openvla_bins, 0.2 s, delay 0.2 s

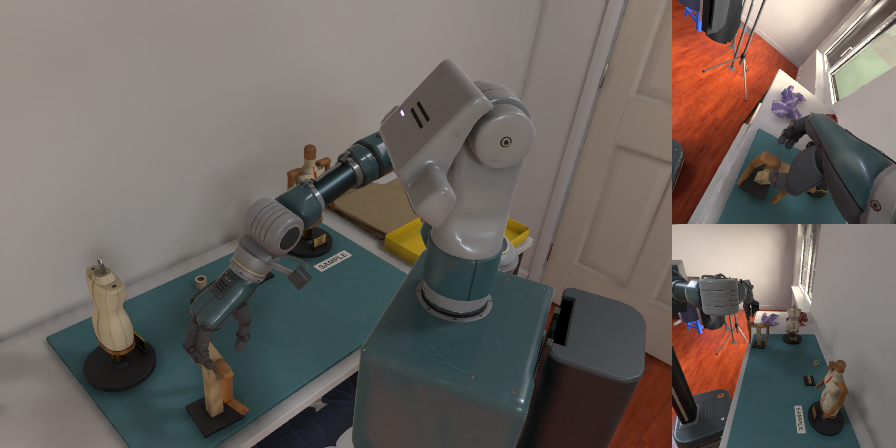R -181 204 936, -6 84 54, -79 29 -54, 42, tips 15 18 124, 24 75 125, 6 75 125, -10 40 66, -21 39 60. Base. Camera 891, 5 -84 -54

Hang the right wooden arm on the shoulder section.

127 128 128 128 128 128 112 128 128 128 128 128 128 128 128 128 128 128 128 128 128 128 128 128 128
